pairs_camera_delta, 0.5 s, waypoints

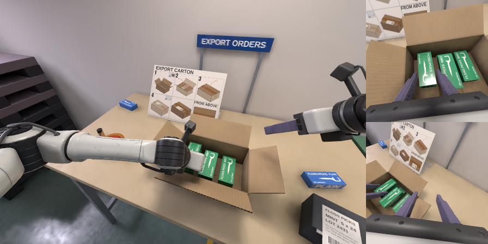R 296 21 445, -13 18 97, 98 -12 16, 62. L 26 142 557, 21 28 94, 94 21 -27, 61. Base. Head 4 38. Camera 1372, 0 -79 -61

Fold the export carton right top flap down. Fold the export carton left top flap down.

R: position x=+46 y=+78 z=-38 rotation rx=-1.5 ry=-18.9 rz=-22.1 grip=-40 | L: position x=-21 y=-88 z=-68 rotation rx=-1.9 ry=-1.0 rz=+1.5 grip=+40 | base forward=+0 left=+0 turn_left=+0.0 | head pan=+0.0 tilt=-0.2
